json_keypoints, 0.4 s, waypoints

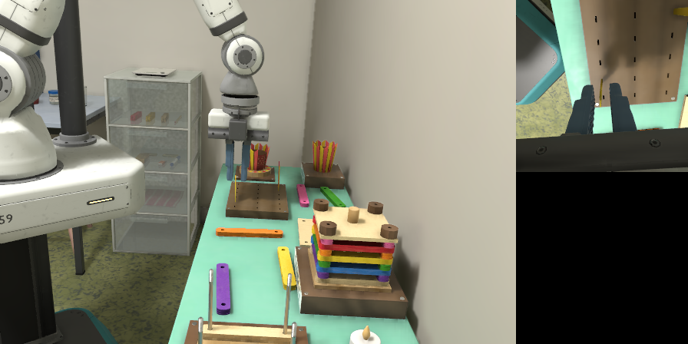R 250 352 756, 0 0 -100, 63 78 0, 15. Camera 932 -148 1040, -74 60 -31, 61 79 5
{"arm": {"points": [250.8, 352.3, 876.2, 239.2, 338.5, 756.2, 261.5, 366.0, 756.1]}}

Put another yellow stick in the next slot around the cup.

{"arm": {"points": [249.9, 352.1, 876.7, 243.0, 344.1, 756.7, 255.9, 359.9, 756.6]}}
